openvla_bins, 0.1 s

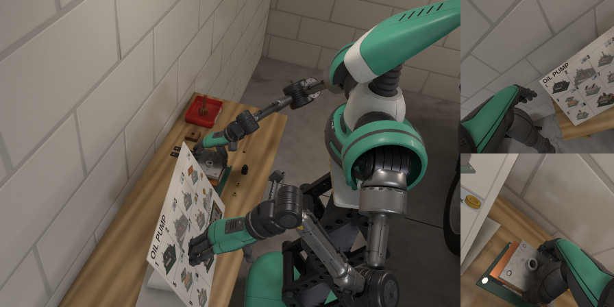R -66 30 1529, -9 74 67, -96 -25 15, 84, tips 15 -1 124, 21 98 125, 4 98 125, -13 99 122, -27 94 107. L -17 216 943, -11 74 67, 99 14 0, 96, tips 15 12 123, 21 -106 124, 4 -106 125, -13 -107 122, -28 -104 102. Base. Camera 1132, 11 -74 -67

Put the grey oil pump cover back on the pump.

128 130 130 128 128 128 183 130 128 129 128 128 128 128 128 128 128 128 128 128 128 128 128 128 128 128 128 128 255 128 128 128 128 128 128 128 128 128 128 128 128 128 128 128 128 128 128
